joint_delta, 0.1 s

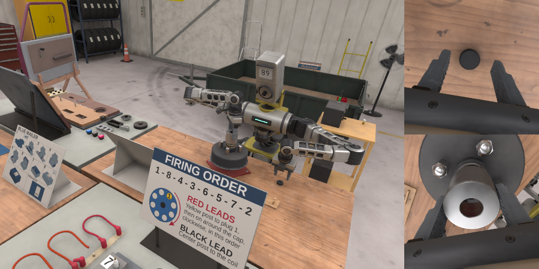R joints 116 33 -81 119 -60 99 136, 300 -85 215, 0 0 -100, -72 -69 0, 63. L joints 94 62 -94 134 -74 93 -110, 264 210 58, -26 0 -97, 2 100 0, 56. Torso joints 322. Base. Camera 1434 422 865, -75 -46 -47, -55 83 6

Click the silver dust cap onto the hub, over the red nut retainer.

R482506487523478482507490 B500500500
